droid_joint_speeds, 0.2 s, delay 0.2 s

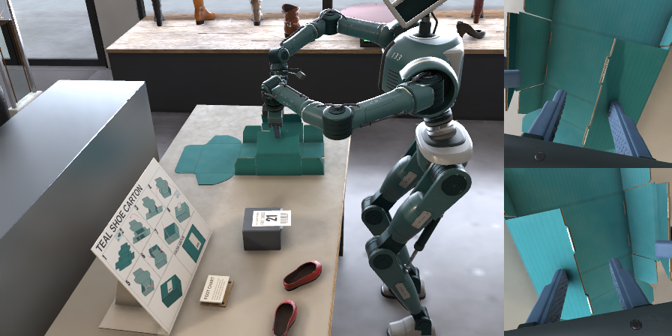R joints 99 32 -106 86 115 -62 48, 514 -66 160, -1 41 -91, 2 91 41, 50. L joints 84 31 -83 85 99 -75 50, 518 63 161, -1 -40 -92, 2 92 -40, 50. Torso joints 388. Base. Camera 395 1808 1060, 11 -85 -52, -99 -9 -7

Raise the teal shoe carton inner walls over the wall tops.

[0.05, -0.20, 0.07, -0.25, 0.00, -0.47, -0.69, 0.27, 0.18, 0.10, -0.11, 0.38, -0.06, -0.25, -0.43, 0.92, 0.016, 0.000, 0.000, 0.00]
